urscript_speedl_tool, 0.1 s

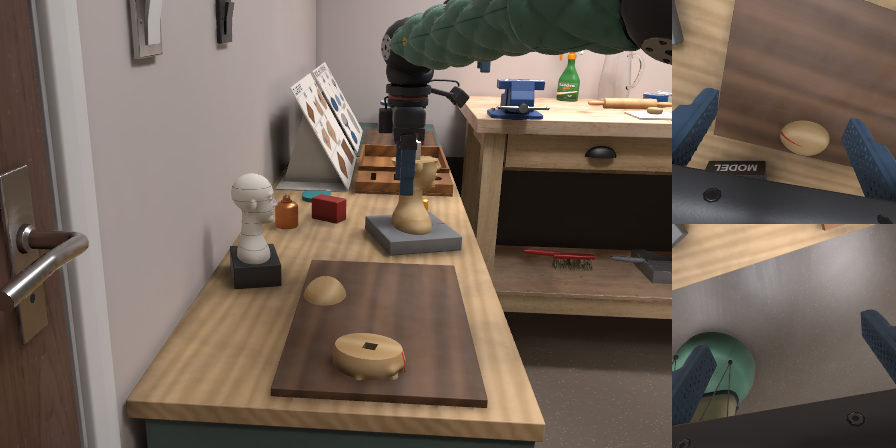R 336 111 1545, 0 100 0, 15 0 99, 110. L 114 258 1050, 0 100 0, -2 0 -100, 94. Camera 1207, 0 30 95, 100 -1 0

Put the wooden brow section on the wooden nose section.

speedl(in_tool([0.000, 0.000, 0.000, 0.00, 0.00, 0.00]), a=5) # right
rq_move(0) # right
speedl(in_tool([-0.031, 0.242, 0.082, 0.03, -0.01, 0.26]), a=5) # left
rq_move(37) # left
